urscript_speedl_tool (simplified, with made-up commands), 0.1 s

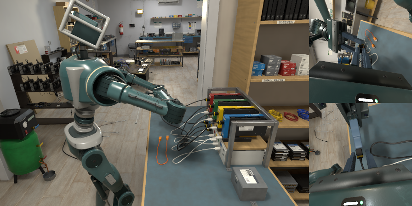R 18 546 1198, 0 75 66, 100 -1 1, 30. L 18 548 1233, 1 21 -98, -2 98 21, 7. Base. Camera 1514, -1 39 92, 100 3 0

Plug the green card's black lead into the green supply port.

right: speedl(in_tool([-0.004, -0.005, -0.006, -0.01, 0.41, 0.00]), a=5)
right: rq_move(186)
left: speedl(in_tool([0.000, 0.000, 0.000, 0.00, 0.00, 0.00]), a=5)
left: rq_move(254)
set_base([0.000, 0.000, 0.00])
